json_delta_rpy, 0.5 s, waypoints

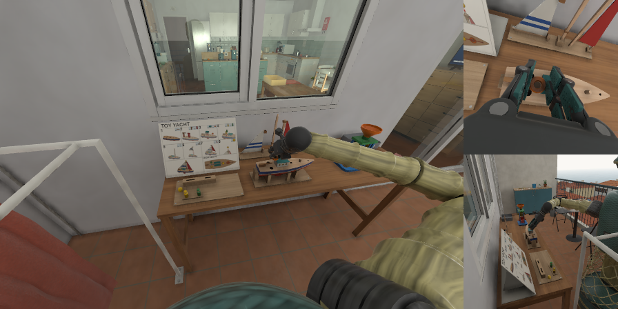R 584 -498 169, 62 -24 -75, -36 -93 0, 30. Camera 128 -39 619, 72 -35 -60, -43 -90 0

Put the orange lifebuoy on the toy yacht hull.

{"arm": {"position": {"x": -25.5, "y": -117.8, "z": -1.3}, "rotation": {"roll": -0.3, "pitch": 0.0, "yaw": -6.6}, "grip": 0.00}}
